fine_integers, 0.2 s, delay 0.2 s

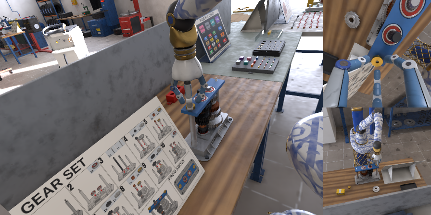R 503 89 223, 1 0 -100, -100 3 -1, 38, tips 0 -27 146, 24 14 147, -23 13 147. Base. Camera 231 540 555, 55 -63 -54, -81 -56 -17
50344,8934,22284,-21921,22482,-96,3823,0,-2736,14631,2355,1385,14664,-2307,1338,14690,0,0,0

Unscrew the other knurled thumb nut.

50298,8863,21359,-21907,22488,-88,3847,0,-2706,14622,2308,1434,14675,-2254,1399,14700,3,-5,0
